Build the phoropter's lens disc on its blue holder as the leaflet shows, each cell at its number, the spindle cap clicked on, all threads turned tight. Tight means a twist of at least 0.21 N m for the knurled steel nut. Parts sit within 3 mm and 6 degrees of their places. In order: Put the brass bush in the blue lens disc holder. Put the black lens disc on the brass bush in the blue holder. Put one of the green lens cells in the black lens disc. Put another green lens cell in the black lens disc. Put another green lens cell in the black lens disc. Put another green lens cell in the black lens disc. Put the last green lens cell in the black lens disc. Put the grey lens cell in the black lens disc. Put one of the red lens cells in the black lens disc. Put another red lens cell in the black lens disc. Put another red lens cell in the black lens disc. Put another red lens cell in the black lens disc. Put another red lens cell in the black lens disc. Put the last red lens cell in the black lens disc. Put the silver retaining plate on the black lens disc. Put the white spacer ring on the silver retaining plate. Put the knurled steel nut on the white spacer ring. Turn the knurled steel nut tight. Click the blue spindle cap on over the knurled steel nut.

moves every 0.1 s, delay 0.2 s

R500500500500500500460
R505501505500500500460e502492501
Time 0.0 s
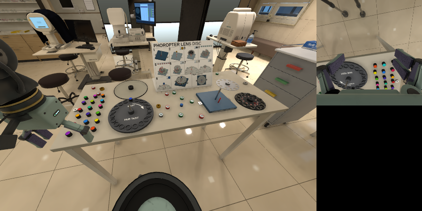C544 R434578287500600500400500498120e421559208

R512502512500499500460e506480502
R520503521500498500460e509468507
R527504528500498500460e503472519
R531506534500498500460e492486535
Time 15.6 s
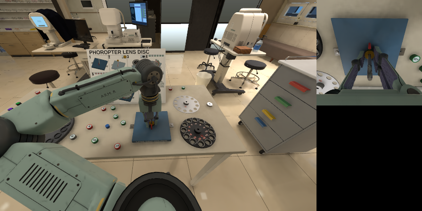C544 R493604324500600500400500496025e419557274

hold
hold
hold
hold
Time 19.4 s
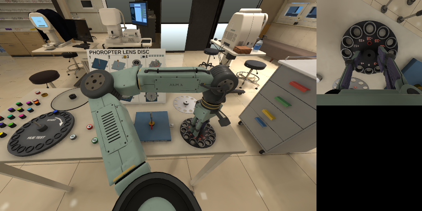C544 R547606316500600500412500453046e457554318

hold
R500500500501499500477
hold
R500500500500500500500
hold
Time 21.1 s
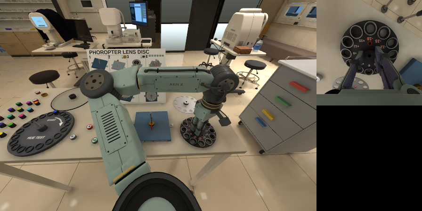C544 R547604316500600500412500453030e457553318

R472463504500507500500
R462468505500509501500e474500481
R457475506500510501500e470504478
R453478507500510501500e466499470
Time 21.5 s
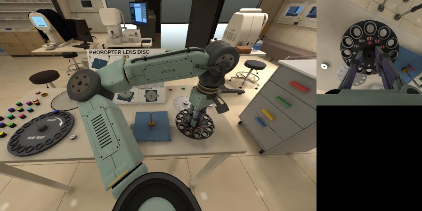C544 R538589318501600500409501459030e452551313

R451482507499511501500e465493462
R451485507499511501500e468493460
R450488507500511501500e469495457
R451492507500510501500e473497458
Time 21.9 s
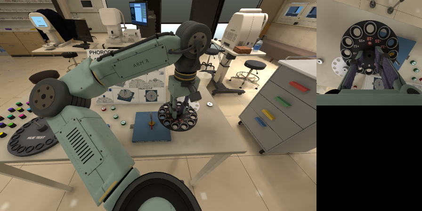C544 R518580321500600500403500474030e438551301

R456495506500509500500e478500463
R464499505500508500500e484499469
R475504504500506501500e490497477
R486507502500504501500e494499486
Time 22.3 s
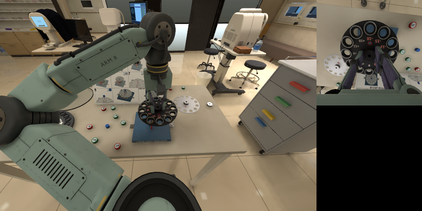C544 R499577323501600500401501489030e426550284

R494507501e497501493
R498506500e498502497
R500503500
hold
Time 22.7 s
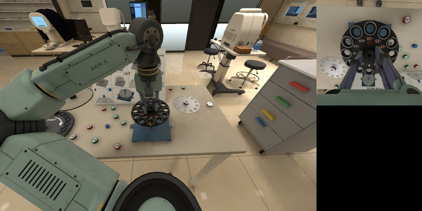C544 R493580324500600500400500494030e423550277

hold
R500500500
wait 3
R501500500
R501501500500501500500
R500503500
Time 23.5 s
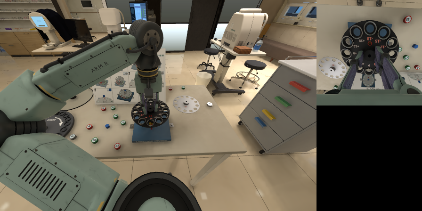C544 R493581324500600500400500493030e423550277

R500504500
R500503500
R500503500
hold
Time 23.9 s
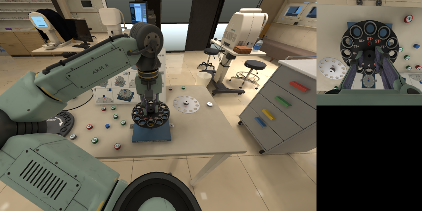C544 R493582324500600500400500494030e423551277

hold
hold
R500505500
R500511500
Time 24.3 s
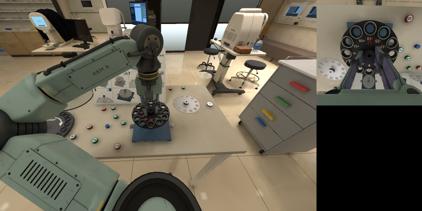C544 R493583324500600500400500494030e422552277

R500516500
R500518500
R500515500
R500510500
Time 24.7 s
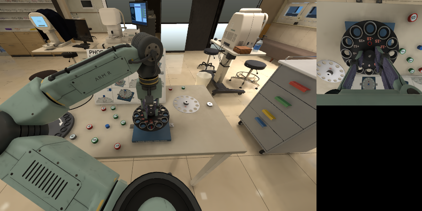C544 R493588324500600500400500494030e422554277

R500506499
R500505500
R500504500
R500504500e499498497
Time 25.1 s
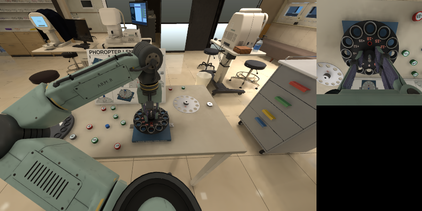C544 R493593324500600500400500494030e421557277

R500506500e499496495
R500508500e499494493
R500511500e499491491
R500513500e499494493
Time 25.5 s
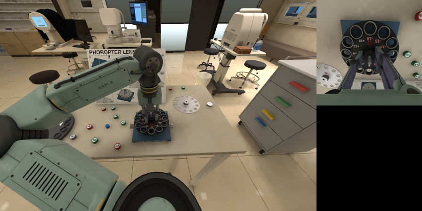C544 R494595324500600500400500494030e420556277

R500509500
R500504500
R500501500
hold
